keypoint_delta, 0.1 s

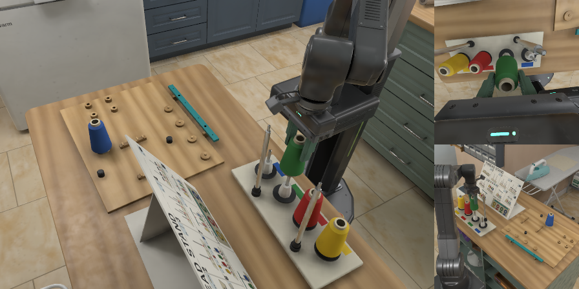R 199 562 545, -1 100 0, -46 0 89, 45. Base. Camera 764, 3 72 70, 100 -4 0

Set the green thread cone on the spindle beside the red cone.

R499510500500500504505500495 B500500500
